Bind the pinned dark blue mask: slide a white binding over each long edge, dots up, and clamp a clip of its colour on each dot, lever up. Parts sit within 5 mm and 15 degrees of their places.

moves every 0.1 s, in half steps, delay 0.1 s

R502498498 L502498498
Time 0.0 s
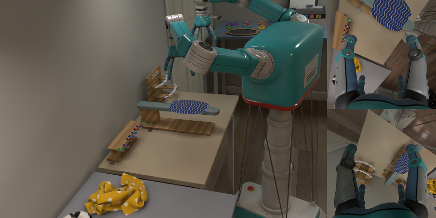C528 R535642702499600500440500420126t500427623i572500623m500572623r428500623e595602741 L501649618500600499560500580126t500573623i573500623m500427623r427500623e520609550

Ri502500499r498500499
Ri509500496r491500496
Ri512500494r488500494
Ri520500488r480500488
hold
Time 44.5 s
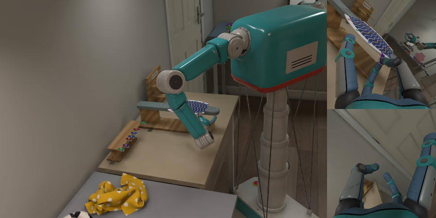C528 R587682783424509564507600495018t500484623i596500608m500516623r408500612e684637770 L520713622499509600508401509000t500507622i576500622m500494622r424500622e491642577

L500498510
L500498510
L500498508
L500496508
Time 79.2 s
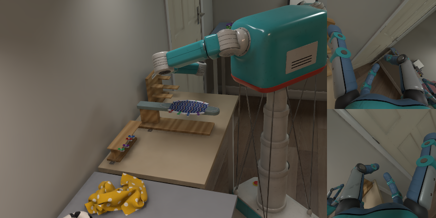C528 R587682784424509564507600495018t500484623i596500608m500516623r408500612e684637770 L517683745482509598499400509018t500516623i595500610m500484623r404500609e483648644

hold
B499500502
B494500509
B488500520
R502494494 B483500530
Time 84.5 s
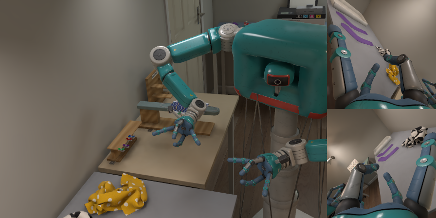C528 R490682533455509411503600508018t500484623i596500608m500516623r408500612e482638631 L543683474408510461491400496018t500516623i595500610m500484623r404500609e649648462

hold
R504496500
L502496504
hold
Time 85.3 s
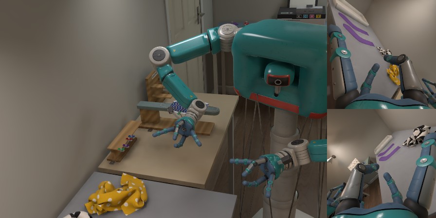C528 R490682530455509411504600508018t500484623i596500608m500516623r408500612e481638629 L545683472409510459491400496018t500516623i595500610m500484623r404500609e651647462

R466496505494520502500e506526504 L506498500
R450496517492532504500e510546516 L510494502
R423504538494548502500e513558526
R403514560496560500500e517562532 L496498502
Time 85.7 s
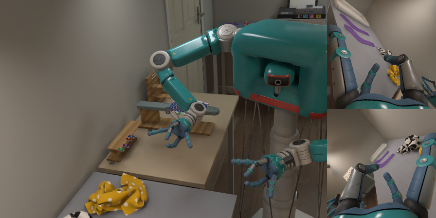C528 R476682536431504427504600502018t500484623i596500608m500516623r408500612e482646631 L547683472409510459491400496018t500516623i595500610m500484623r404500609e653647463

R394526582500568500500e523568537
R397534608504574500500e527568543
R407542636510578496500e531566547 L500496504
R423548648514576492500e533560547 L500496504
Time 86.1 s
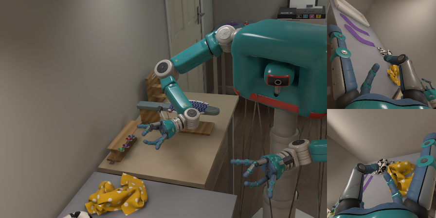C528 R456690559405507469506600503018t500484623i596500608m500516623r408500612e488660641 L546683472409510459491400496018t500516623i595500610m500484623r404500609e653648464

R441550647516570492500e535552545
R461546635518562492500e533544537
R479536612516550490500e527534529
R492524578510534492500e518522520
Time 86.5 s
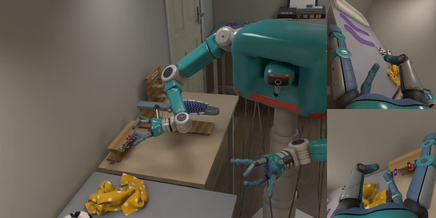C528 R446701591403515519518598511018t500484623i596500608m500516623r408500612e495670649 L546683472409510459491400496018t500516623i595500610m500484623r404500609e653648464

R497510542504518498500e510510510
R500500514502506500500
hold
hold
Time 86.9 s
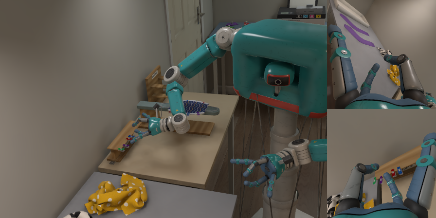C528 R446702595404516524519598512018t500484623i596500608m500516623r408500612e496671651 L546683472409510459491400496018t500516623i595500610m500484623r404500609e653648464

R502498500
R502502500
R502510500500502500500
R500524500500506500500
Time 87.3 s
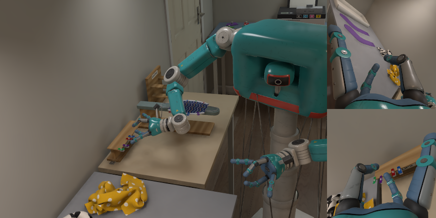C528 R446703595404516525519598511018t500484623i596500608m500516623r408500612e497672650 L546683472409510459491400496018t500516623i595500610m500484623r404500609e653648464

R500540502500508500500
R500548502500510500500
R498548502500510500500
R496540502500506500500
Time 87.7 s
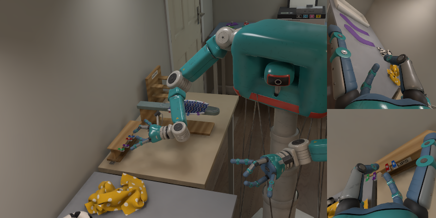C528 R445715595407516532520598510018t500484623i596500608m500516623r408500612e500677645 L546683472409510459491400496018t500516623i595500610m500484623r404500609e653648464

R496526504498504500500
R496512504
R498502502
hold
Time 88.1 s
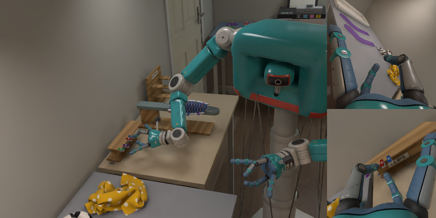C528 R444718595407516533520598509018t500484623i596500608m500516623r408500612e501679643 L546683472409510459491400496018t500516623i595500610m500484623r404500609e653648464

hold
hold
hold
hold
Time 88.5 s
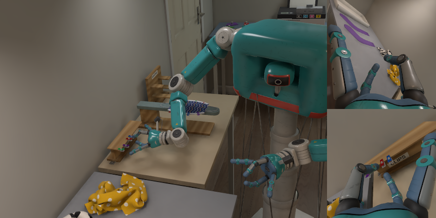C528 R444718595407516533520598509018t500484623i596500608m500516623r408500612e501678643 L546683472409510459491400496018t500516623i595500610m500484623r404500609e653648464

R500496502
hold
hold
R494502504
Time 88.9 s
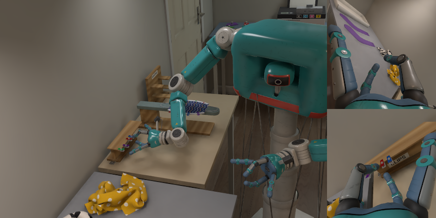C528 R444718595407516533520598509018t500484623i596500608m500516623r408500612e501678643 L546683472409510459491400496018t500516623i595500610m500484623r404500609e653648464

R486506508
R480508512
R476506511
R480502510502500500500
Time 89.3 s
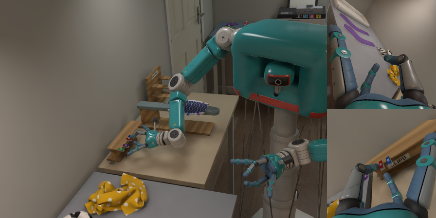C528 R439720597407516533520598509018t500484623i596500608m500516623r408500612e501678643 L546683472409510459491400496018t500516623i595500610m500484623r404500609e653648464

R488498506t500504500m500497500
R494498504t500505500m500496500
Rt500505500m500496500
Rt500505500m500495500
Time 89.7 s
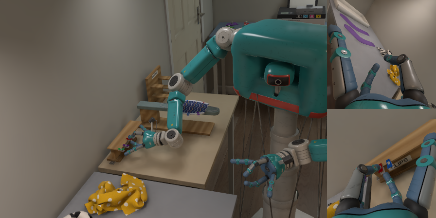C528 R438720598407516533520597510011t500488623i596500608m500512623r408500612e501678643 L546683472409510459491400496018t500516623i595500610m500484623r404500609e653648464

Rt500505500m500495500
Rt500500499m500495500
Rt500502498m500497498
Rt500505497i497500503m500493496r498500498
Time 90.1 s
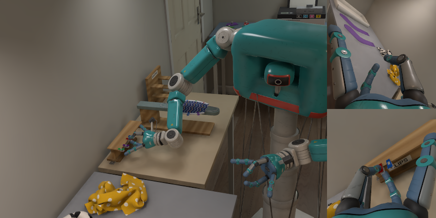C528 R438720598407516533520597510008t500489623i596500608m500510624r408500612e501678643 L546683472409510459491400496018t500516623i595500610m500484623r404500609e653648464

Rt500507497i495500504m500494496r501500500
Rt500509496i495500504m500491495
Rt500515491i495500504m500480487r501500500
Rt500523484i495500504m500470475r501500500
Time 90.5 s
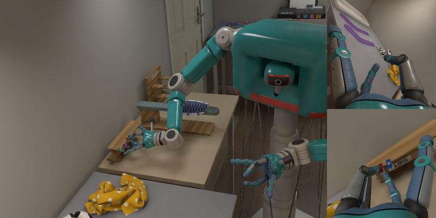C528 R438720598407516533520598510004t500492622i591500613m500509623r413500616e501678643 L546683472409510459491400496018t500516623i595500610m500484623r404500609e652648464

Rt500524482i495500504m500467471r501500500
R500498500i494500504r501500500
Ri494500504m500471476
Ri495500503r499500499
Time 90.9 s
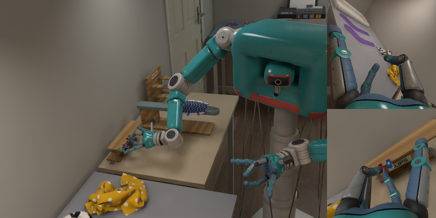C528 R438720598407516533520598510000t500493622i584500618m500506621r418500619e501678643 L546683472409510459491400496018t500516623i595500610m500484623r404500609e652648464

Ri495500503
hold
R502498500i496500502
R506498498
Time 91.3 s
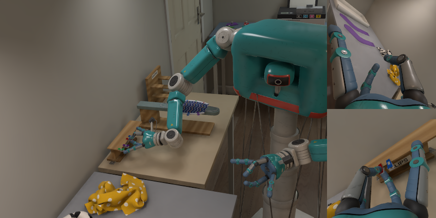C528 R438720598407516533520598510000t500493622i580500620m500506621r419500620e501678643 L546683472409510459491400496018t500516623i595500610m500484623r404500609e652648464

R512496498
R520496494i497500501
R526496495
R536486499498498500500
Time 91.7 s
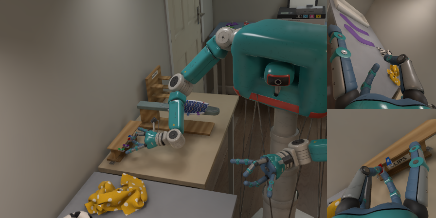C528 R442720597407516533520597510000t500493622i577500621m500506621r419500620e501679643 L546683472409510459491400496018t500516623i595500610m500484623r404500609e652648464

R542472507498494500500t500523482i498500501m500472476
R547452525500486502500
R551434541498480502500
R557422557498476502500 L502496502
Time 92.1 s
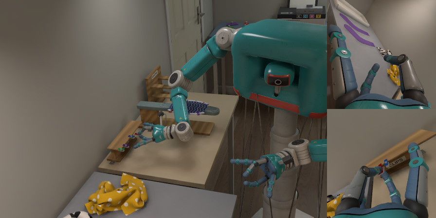C528 R452710601404516524519598511000t500493622i575500622m500506621r419500620e500675656 L546683472409509459491400496018t500516623i595500610m500484623r404500609e652648464

R562416569498470502500
R572424578496466502500
R580438582496464502500
R590458584496462504500e518410596
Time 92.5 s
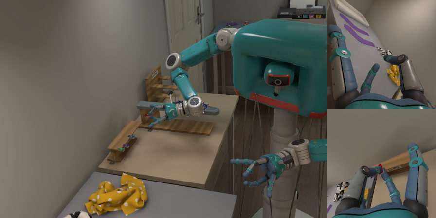C528 R470694619401515495514598513000t500493622i575500622m500506621r419500620e501657681 L546683472409509459491400496018t500516623i595500610m500484623r404500609e653647464

R596474586496462504500
R598484588496462502500
R600490586498462502500
R604494584498464502500
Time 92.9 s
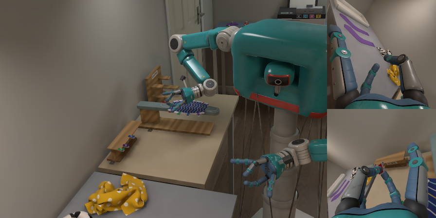C528 R489691635406513470509598515000t500493622i575500622m500506621r419500620e507639698 L546683472409509459491400496018t500516623i595500610m500484623r404500609e652647464

R604496582496466502500
R604498582496466502500
R602498582496466504500e529486525
R604500580496468504500
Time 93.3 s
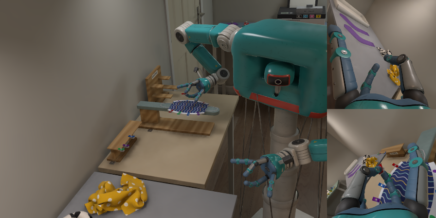C528 R515692655418511444504599514000t500493622i575500622m500506621r419500620e515632705 L546683472409509459491400496018t500516623i595500610m500484623r404500609e652648464

R604506578496468502500
R598514574496470502500e555514533
R586524566498474502500e569514538
R565542550498482502500e563524529
